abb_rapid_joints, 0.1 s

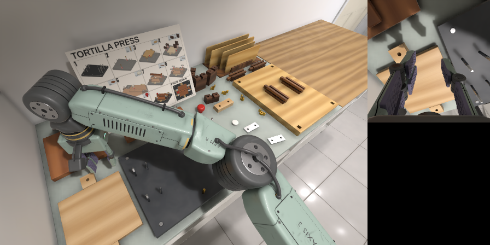R joints 7 107 -83 54 101 -106 76, 819 236 981, -1 0 -100, -44 -90 0, 40. Torso joints 596. Base. Camera 509 185 1444, 51 -37 -78, -56 -83 3
MoveAbsJ [6.7,107.4,-83.5,53.9,100.9,-105.6,75.6], vmax, fine, tool0;
g_MoveTo 40.5;
Set_torso [596.5];
Set_base [0.0,0.0,0.0];

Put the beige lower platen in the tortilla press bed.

MoveAbsJ [4.6,106.8,-83.0,51.2,99.3,-106.2,52.9], vmax, fine, tool0;
g_MoveTo 45.4;
Set_base [0.3,-0.2,0.0];
